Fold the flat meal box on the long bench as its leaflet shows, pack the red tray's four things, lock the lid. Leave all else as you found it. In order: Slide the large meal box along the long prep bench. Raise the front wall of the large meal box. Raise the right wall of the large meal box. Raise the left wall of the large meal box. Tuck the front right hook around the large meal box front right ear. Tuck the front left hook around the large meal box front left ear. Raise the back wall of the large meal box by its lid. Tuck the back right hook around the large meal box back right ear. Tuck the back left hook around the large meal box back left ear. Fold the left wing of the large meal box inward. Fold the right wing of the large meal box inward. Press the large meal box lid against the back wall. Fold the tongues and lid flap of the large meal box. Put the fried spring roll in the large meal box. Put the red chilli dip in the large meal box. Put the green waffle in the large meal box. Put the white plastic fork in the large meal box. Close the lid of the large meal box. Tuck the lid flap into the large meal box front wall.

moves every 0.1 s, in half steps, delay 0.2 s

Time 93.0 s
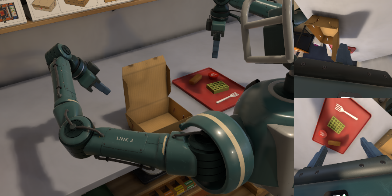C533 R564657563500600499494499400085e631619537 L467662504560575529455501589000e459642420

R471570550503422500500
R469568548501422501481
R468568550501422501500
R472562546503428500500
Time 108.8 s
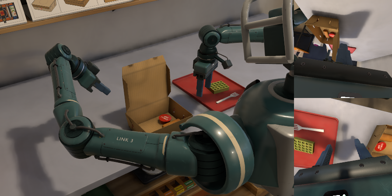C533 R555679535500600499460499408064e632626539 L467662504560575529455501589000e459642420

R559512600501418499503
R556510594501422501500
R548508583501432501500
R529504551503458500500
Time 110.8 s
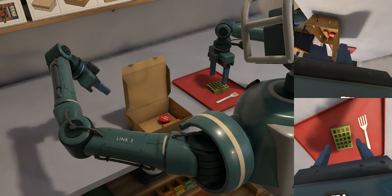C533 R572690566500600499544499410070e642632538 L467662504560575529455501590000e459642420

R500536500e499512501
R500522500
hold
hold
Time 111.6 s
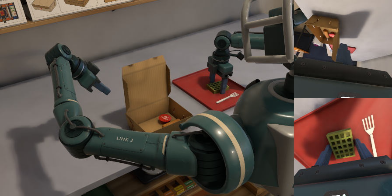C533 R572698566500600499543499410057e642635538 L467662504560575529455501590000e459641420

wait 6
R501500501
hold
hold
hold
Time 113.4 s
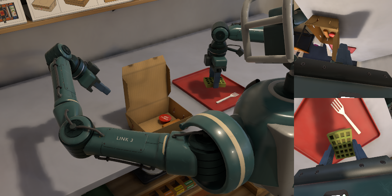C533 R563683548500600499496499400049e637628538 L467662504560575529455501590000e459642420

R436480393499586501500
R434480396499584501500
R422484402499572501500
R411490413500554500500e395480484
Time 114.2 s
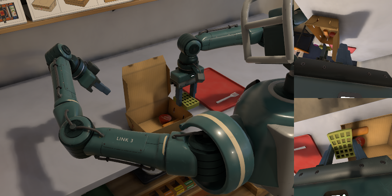C533 R528678507501600499417500444049e599621532 L467662504560575529455501589000e459642420

R393508457
R409506464
R447504479
R482502496
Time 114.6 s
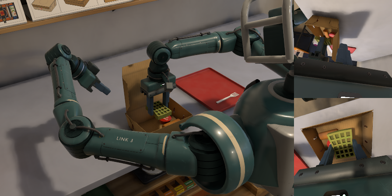C533 R505679496501600498417500444049e577624519 L467662504560575529455501589000e459641420

R497500503
hold
R500504503
R500530506501500501500e500510503
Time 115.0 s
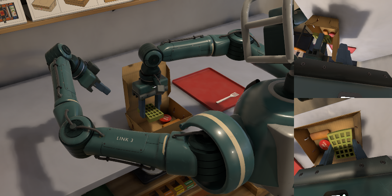C533 R503680495501600498417499444049e575624518 L467662504560575529455501590000e459641420

R499560507e496520501
R497572506
R497570503
R500554500
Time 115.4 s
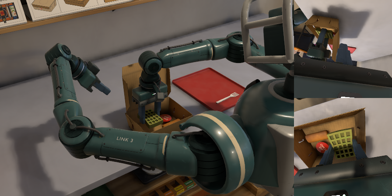C533 R503690496500600499417499444049e575629518 L467662504560575529455501589000e459641420

R500532500
R500514500
R500504500501500499514
hold
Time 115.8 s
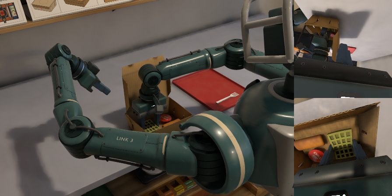C533 R502698496500600498417499444049e574633518 L467662504560575529455501589000e459641420

R500500500500500500500
hold
hold
hold
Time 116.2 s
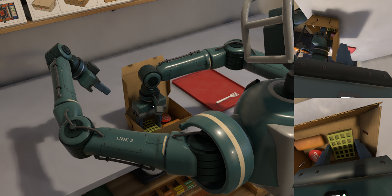C533 R502698496500600499417500444063e574633518 L467662504560575529455501589000e459642420

hold
R501466499
R503430497
R504414496
R511418500e513454504
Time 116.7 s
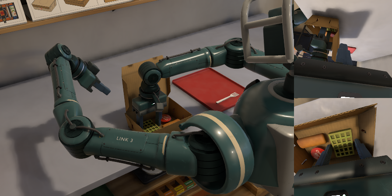C533 R503691496500600499417500444063e575630518 L467662504560575529455501589000e459641420

R545442516497500500500e544460529
R582466533
R604486543
R611494547
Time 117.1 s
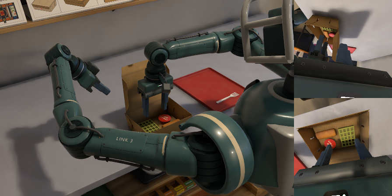C533 R513678500500600498417499444063e584622525 L467662504560575529455501589000e459642420

R615498548501498499500
R614500550501492499493e615502537
R608504555499470499500e612504525
R603508564499444499487
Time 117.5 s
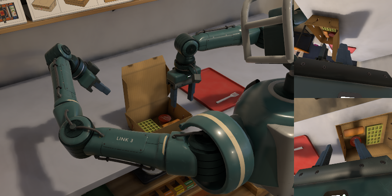C533 R537676511499600499419499442062e609622536 L467662504560575529455501590000e459642420

R590512565500426497500
R577512564500416497491
R570512563500410497500
R570514563500410500492e575512492
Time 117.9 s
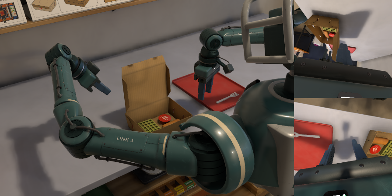C533 R556678526500600499459499409040e631626539 L467662504560575529455501589000e459642420

R569512561500410500500
R569512561501410499492
R569512561501412499500
R563510556500420500500
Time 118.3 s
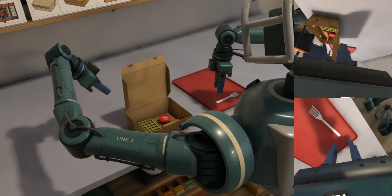C533 R571681540500600499526499403024e646629537 L467662504560575529455501589000e459641420

R537506533500450500500
hold
R500500500
R500500500
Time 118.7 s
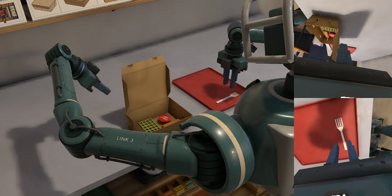C533 R580683548500600499560499420024e654631535 L467662504560575529455501589000e459642420

hold
hold
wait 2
R499526499
R499550499500500500497
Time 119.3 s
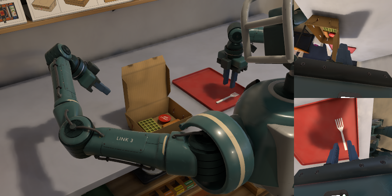C533 R580683548500600499560499420024e654631535 L467662504560575529455501589000e459642420

R499554499e500510500
R500544500501502501497
R500538500
R500536500500500500500
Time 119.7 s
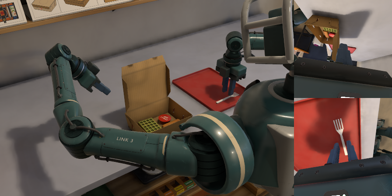C533 R579693548500600500560500420018e653634535 L467662504560575529455501590000e459642420

R500522500
hold
R500502500
R500502500500500500482
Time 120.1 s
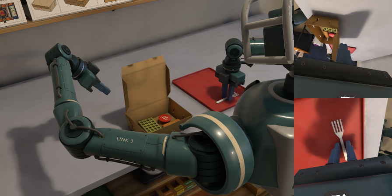C533 R579698547500600499560500420018e653635535 L467662504560575529455501589000e459642420

hold
hold
hold
hold
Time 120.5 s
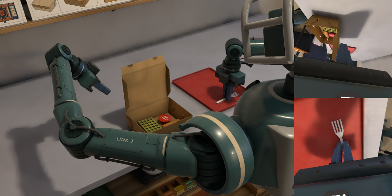C533 R579698547500600499560500420006e653635535 L467662504560575529455501590000e459642420

hold
R500472500
R496444496
R477438478
R456448460
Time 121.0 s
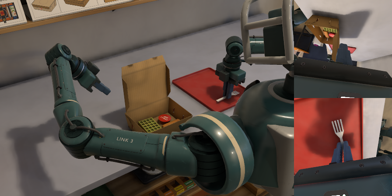C533 R579692547500600500559500420006e653634535 L467662504560575529455501590000e459642420

R434460441499502499500
R418470426500504500500e421476518
R413476420500504500500
R411476422500504500500
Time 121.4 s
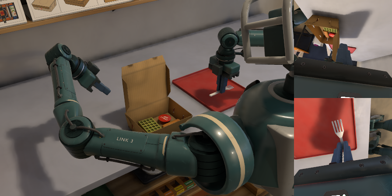C533 R566682534500600500558500419006e641629538 L467662504560575529455501589000e459642420

R410478423
R406482425499502501500
R403490428e391484486
R402498435
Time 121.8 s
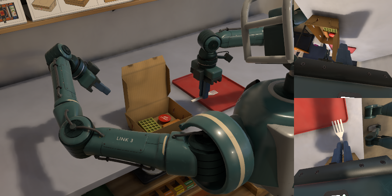C533 R546678516501600499557499418006e618626538 L467662504560575529455501590000e459642420

R396504440501500501500
R396510443
R406510450
R422508460e427500460
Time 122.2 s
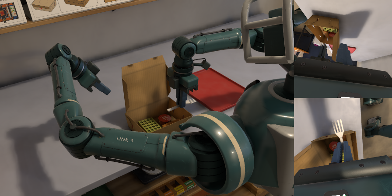C533 R524678502501600499556499417006e593625531 L467662504560575529455501590000e459642420

R454506478
hold
hold
hold
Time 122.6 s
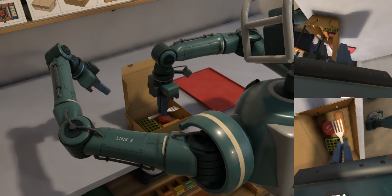C533 R513679496501600499556499417006e583625524 L467662504560575529455501589000e459641420

R500500500
hold
R494508509
R485524521
R483542523500502500500
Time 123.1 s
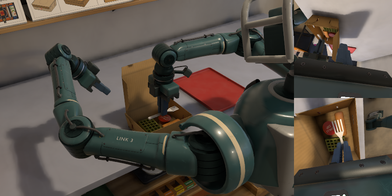C533 R513680496500600499556499417006e583626525 L467662504560575529455501590000e459641420

R490556513
R497556503
R500540500
R501520499
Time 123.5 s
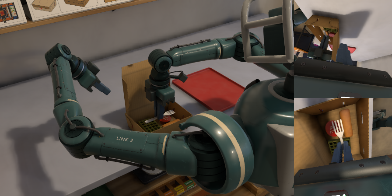C533 R511690499501600499556499417006e582632524 L467662504560575529455501589000e459641420

hold
R500502500500500500510
R500500500500500500509
R500500500
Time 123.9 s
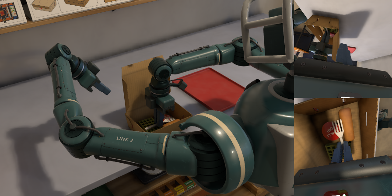C533 R511694499500600499556499417007e582633524 L467662504560575529455501589000e459641420

hold
hold
hold
hold
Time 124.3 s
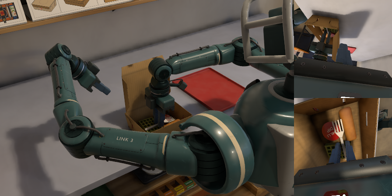C533 R511694499500600499556499417015e582633524 L467662504560575529455501589000e459641420

hold
hold
hold
hold
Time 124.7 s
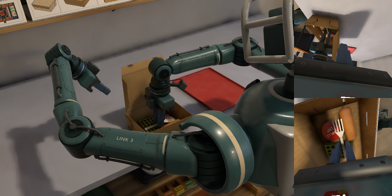C533 R511694499500600499556499417015e582633524 L467662504560575529455501589000e459641420

hold
hold
hold
hold
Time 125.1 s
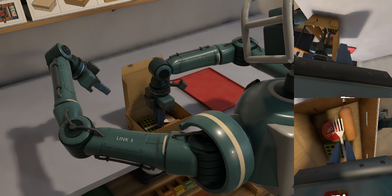C533 R511694499500600499556499417015e582633524 L467662504560575529455501590000e459641420

hold
hold
hold
hold
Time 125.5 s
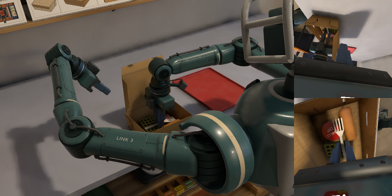C533 R511694499500600499556499417015e582633524 L467662504560575529455501590000e459641420

R503470494 L514492522486494489500
R508442486499500501497e510466504 L530482546470486476500
R521432481494500509497e527464515 L545478560464484474500
R534438480488500519495e556480532 L553482560467484476500
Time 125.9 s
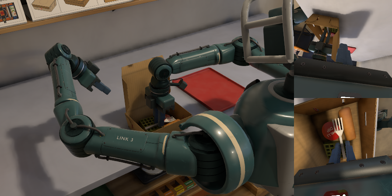C533 R511689498500600499556499417015e583630525 L469661507564573525453511587000e462640429

R544462487479500533500e594510550 L569488553477490483500
R549486492471500544500e627542556 L575492543489496492500
R552498495467500549500e643560548 L571496536
R551500497467500551491e649570528 L558498526500498500500
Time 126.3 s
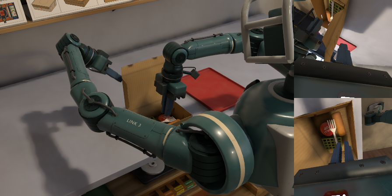C533 R519678495481597487556500417009e602631535 L482657520573566517449536578000e471637443

R549502498467498551500e650574509 L534498514
R548500499471500547500
R531502500481500529500 L500502500
hold
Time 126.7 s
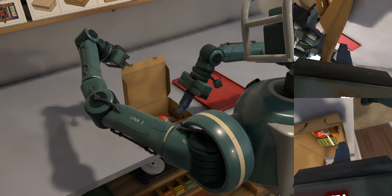C533 R531678495447577464556500417000e634646538 L492657525573566518448537577000e472638445

hold
hold
hold
hold
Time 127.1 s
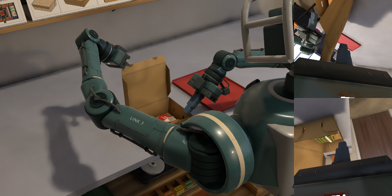C533 R533678495441570460556499417000e637648538 L492657524573566518448537577000e472638445

hold
hold
hold
hold
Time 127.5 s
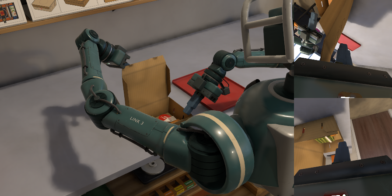C533 R533678495441570460556499417000e637648538 L492657525573566518448537577000e472638445

hold
R500508500 L503500497
R500516500 L506498491
R500518500 L508498489
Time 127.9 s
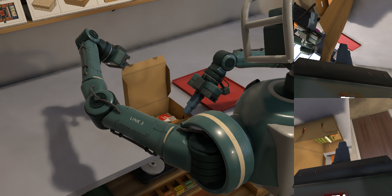C533 R533678495441571460556499417000e637648538 L492657524573566518448537577000e472638444

R500518500 L510498487
L518498473504500504500
L526498459510500507500
L529502453511500508500
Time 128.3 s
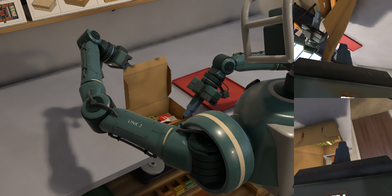C533 R533681495441570460556499417000e637649537 L495656520572567519448535578000e468640439

L529506456513502507500
L528512457513502507500e475514445
L526518459513500507500e477510444
L525524460513500507500e482518449
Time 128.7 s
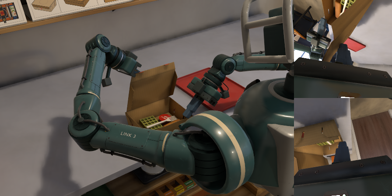C533 R533681495441570460556499417000e637649537 L502657511568569525446524581000e462644426

L524528462513502507500e485518449
L521532464511502508500e488516452
R506504500 L518534470511500508500
R531498505 L514530477510500507500
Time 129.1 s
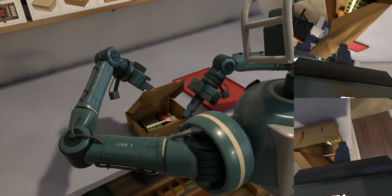C533 R533681495441570460556499417000e637650537 L507664502563571532445512583000e459648415

R559492508499502499500 L510526481507500504500
R565484505500512497500 L510528484507500504500
R557482499503522491500 L508532486509500506500
R532482493504534484500 L507536487
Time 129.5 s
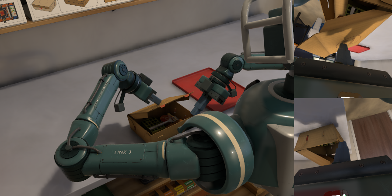C533 R543680496440571462552499415000e649648535 L510670498560571537444504583000e458651408

R511486489505544480500 L506538491
R498486484507550479500 L503534494
R497486486507548482500 L500526497
R498492490504530490500 L500522497
